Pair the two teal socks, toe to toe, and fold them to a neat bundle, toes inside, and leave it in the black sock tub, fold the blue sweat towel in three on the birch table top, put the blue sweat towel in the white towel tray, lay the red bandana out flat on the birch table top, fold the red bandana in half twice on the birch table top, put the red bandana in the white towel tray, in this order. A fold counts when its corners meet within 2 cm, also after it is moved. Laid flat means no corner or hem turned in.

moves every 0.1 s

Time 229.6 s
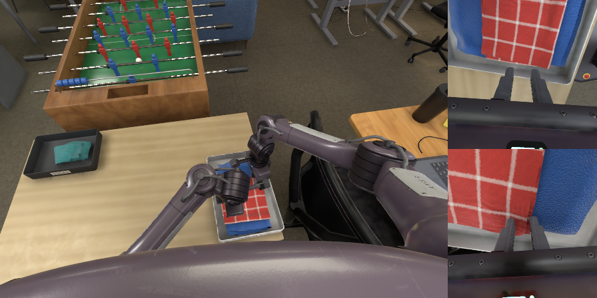C558 R532697336503600491466510593026e578595297 L506673306497598517517517403025e446624242

R499476492
R499472486502502500500
R499470478505505500500
R500470472507507501500e532490490
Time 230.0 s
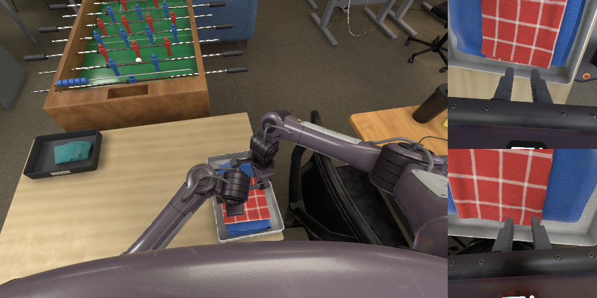C558 R532685329502600495471505596026e587593295 L506673306497598517517517403025e446624242

R500471468508508502500e532486490
R499473468508509502500e528489488
R498480474506507502500
R499487483503504502500
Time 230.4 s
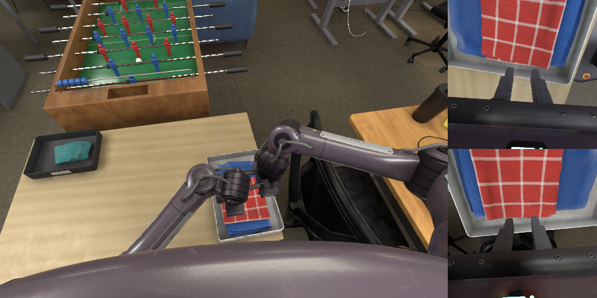C558 R532675318499600506482494598026e600589290 L506673307497598517517517403025e446624243

R499493492501502501500
hold
hold
hold
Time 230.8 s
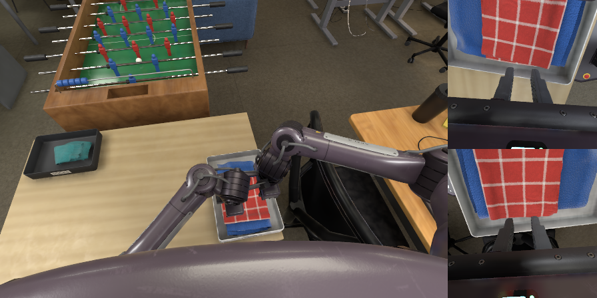C558 R532674317499600506483493598026e601588289 L506673307497598517517517403025e446624243

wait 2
L499500498
R499499498 L499500498
hold
R499499499
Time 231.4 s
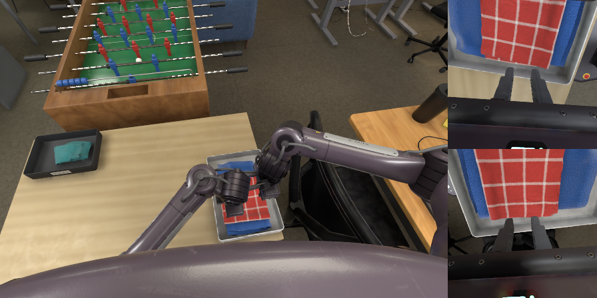C558 R532674316499600506483493598026e601588289 L506673306497598517517517403025e446624243

hold
hold
R499503501500500502500
R499509503498500505500
R499516506496500508500
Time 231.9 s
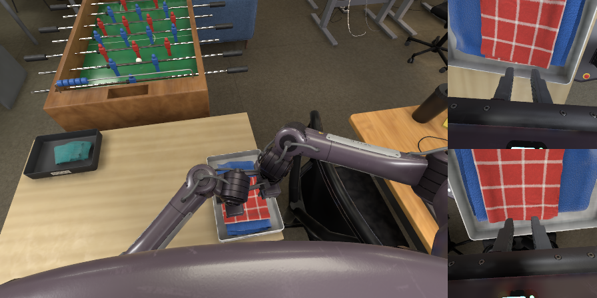C558 R532677318493600504483495598026e602589288 L506673306497598517517517403025e446624243

R499522510496499511500
R499524512495499513500
R499523511495500513500
R498517508497500510500
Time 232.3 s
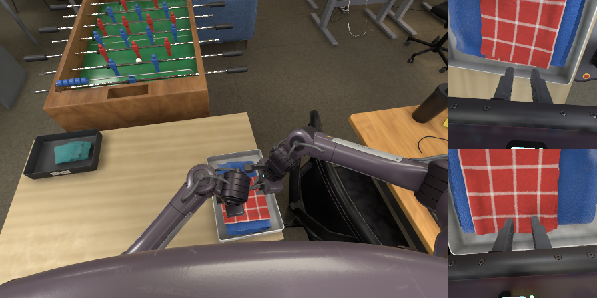C558 R532687323476597496483499599026e604590285 L506673306497598517517517403025e446624243

R498511504498500507500
R498504502
hold
hold
hold
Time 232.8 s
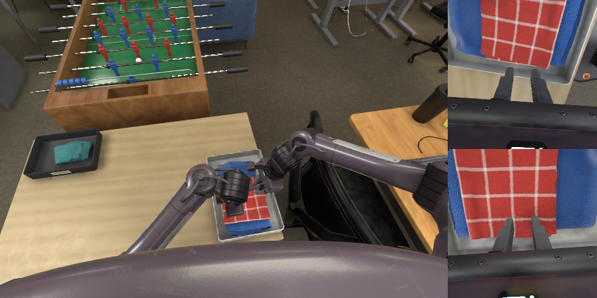C558 R531689324471596495483500599026e603591284 L506673306497598517517517403025e446624243

R500495496501500498500
R500489492503500495500
R500481488505500491500
R500475484506501488500
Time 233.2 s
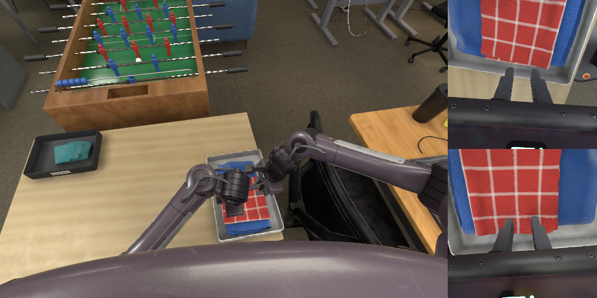C558 R532685321478598499483497598026e605590283 L506673306497598517517517403025e446624243

R500472483507501487500
R499474484506500488500
R499480487505500491500
R500486492504500493500
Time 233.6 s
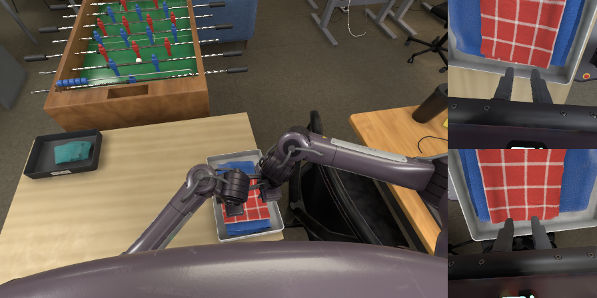C558 R532674315495599509483490598026e604589286 L506673306497598517517517403025e446624243

R500493496
R499498498
hold
hold
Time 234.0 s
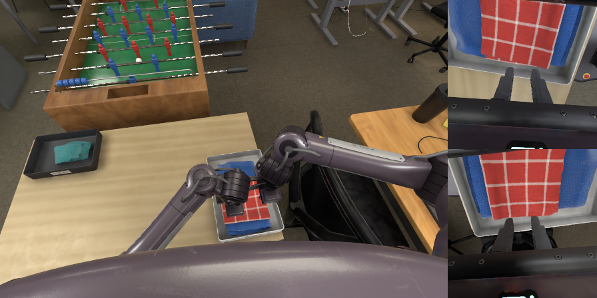C558 R532672314498599510482489598026e603589287 L506673306497598517517517403025e446624243

hold
hold
hold
hold
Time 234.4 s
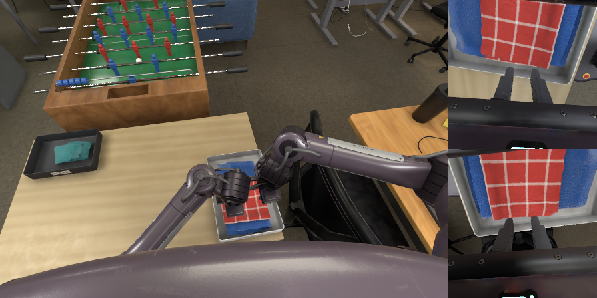C558 R532672314498599510482490598026e603589287 L506673306497598517517517403025e446624243

hold
hold
hold
hold
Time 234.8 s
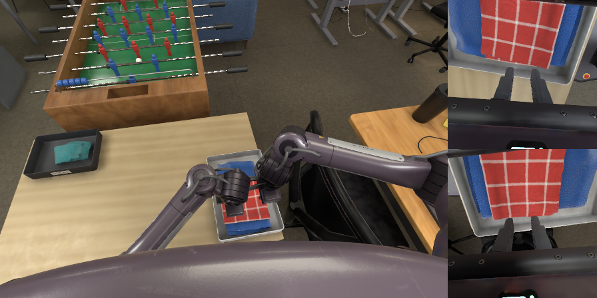C558 R532672314498599510482490598026e603589287 L506673306497598517517517403025e446624243

done
